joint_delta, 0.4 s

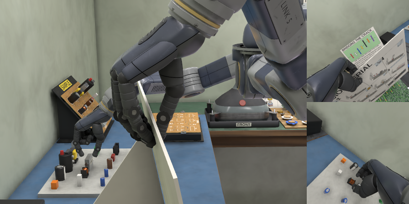R joints 5 69 -75 74 34 -71 53, 587 68 93, 5 1 -100, 97 25 5, 12, tips 15 27 124, 15 66 125, 6 43 74, -10 40 66, -21 40 59. L joints 104 100 -39 36 84 -110 -45, 170 716 377, -3 -10 -99, -97 -24 6, 0, tips 15 -40 123, 21 -52 125, 5 -50 124, -13 -48 121, -28 -50 109. Torso joints 542. Base. Camera 7 1209 531, 30 -93 -22, -95 -30 -3

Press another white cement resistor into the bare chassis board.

R390500513383478533521499t500500500i500500500m500500500r500500500l500500500 L501501501502501499502500t502467482i499524486m500510495r501505497l500500500 B500500500
